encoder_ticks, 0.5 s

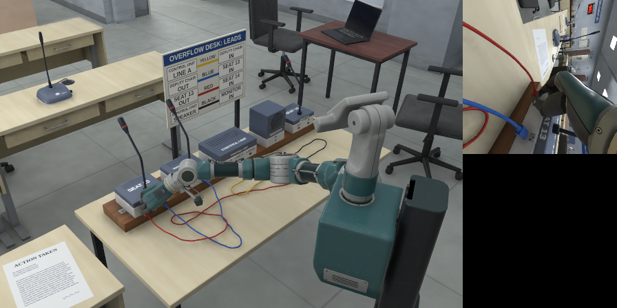R joints 60 32 -61 64 72 -38 -65, 753 -139 71, 60 -18 -78, 29 96 0, 0, tips 24 44 120, 15 65 126, 6 45 63, -10 43 56, -22 42 51. Torso joints 651. Base. Camera -27 891 1128, 34 -77 -55, -91 -41 0
2727,2409,1353,2773,2866,1618,1304,0,24,44,120,15,65,126,6,45,63,-10,43,56,-22,42,51,651,0,0,2048

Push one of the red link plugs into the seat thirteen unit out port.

2728,2405,1352,2765,2847,1626,1321,0,22,75,101,26,15,97,6,45,63,-10,43,56,-21,42,51,651,0,0,2047
